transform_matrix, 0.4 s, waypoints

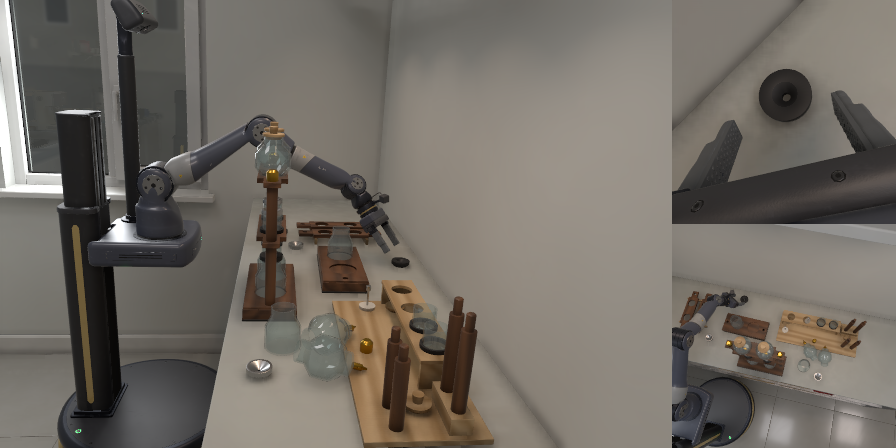R 800 -83 881, 55 -33 -77, -51 -86 1, 82. Base. Camera 444 -1625 1399, 11 95 -28, 99 -10 5
matrix: 0.663 -0.509 0.549 0.800 -0.387 -0.861 -0.330 -0.083 0.641 0.006 -0.768 0.881; gripper: 0.082
base: 0.000 0.000 0.000

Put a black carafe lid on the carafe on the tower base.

matrix: 0.663 -0.509 0.549 0.827 -0.387 -0.861 -0.330 -0.101 0.641 0.006 -0.768 0.842
base: 0.000 0.000 0.001
